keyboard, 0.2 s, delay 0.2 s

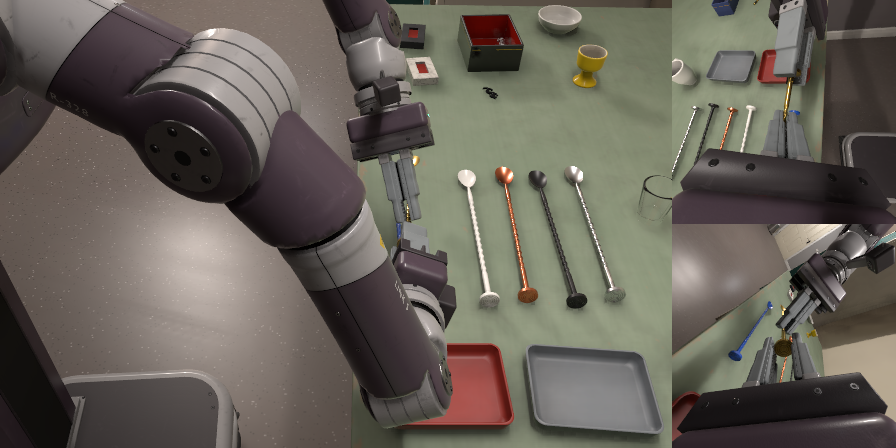R 80 540 523, 10 26 96, 30 -93 22, 24. L 85 553 592, 20 69 -69, -95 30 2, 6. Camera 665, 0 70 72, 100 0 0

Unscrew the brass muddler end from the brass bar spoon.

R> k2 q6 l22 x24 L> x6
